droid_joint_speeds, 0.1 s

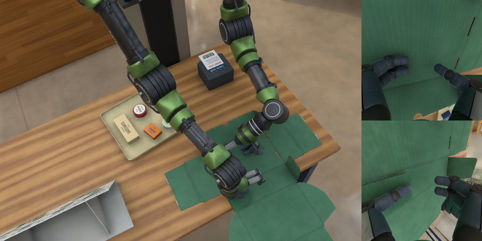R joints -13 33 44 1 -77 -74, 633 -4 32, 4 66 -75, 4 75 66, 43, tips 0 -29 128, 12 31 131, -12 31 131. L joints -8 9 73 59 -83 84, 494 20 12, -2 -32 -95, -9 -94 32, 45, tips 0 32 130, 12 -31 131, -12 -30 131. Torso joints 690. Base. Camera 940 -318 1141, -51 17 -84, 46 88 -10

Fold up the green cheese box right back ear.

[0.13, -0.26, 0.86, 0.00, -0.60, -0.11, 0.61, 0.000, -0.011, 0.007, 0.000, 0.000, 0.000, 0.000, 0.000, 0.000, -0.01, -0.01, 0.02, 0.00, 0.00, 0.01, 0.56, 0.000, 0.000, 0.000, 0.000, 0.000, 0.000, 0.000, 0.000, 0.000, 0.000, 0.000, 0.000, 0.00]
